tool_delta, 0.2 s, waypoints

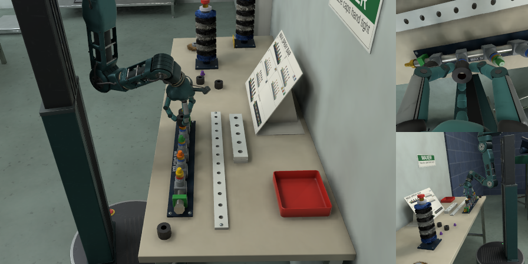R -82 759 1156, 0 100 0, -65 0 -76, 33, tips 0 -25 152, 21 12 152, -22 13 152. Base. Camera 895, -2 58 81, 100 3 0

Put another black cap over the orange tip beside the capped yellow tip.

R501500503500500500485t500510496i489493495m512493495 B500500500
